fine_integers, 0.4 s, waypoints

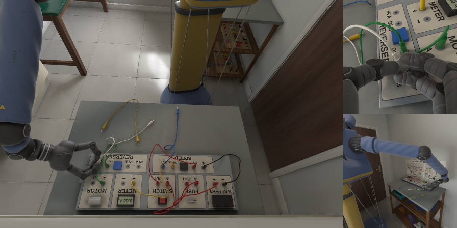R 718 -682 53, 15 75 -65, 89 -39 -24, 0, tips 0 -12 159, 15 10 161, -15 1 157. Base. Camera 961 -482 793, -49 17 -86, 21 97 8
71762,-68241,5284,-20670,-12047,-7365,0,0,-1189,15861,1517,1043,16071,-1517,134,15742,0,0,0

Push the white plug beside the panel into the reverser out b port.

71701,-68250,5364,-20667,-12045,-7356,0,0,-362,15458,1517,139,15571,-1517,-196,15668,2,2,-1
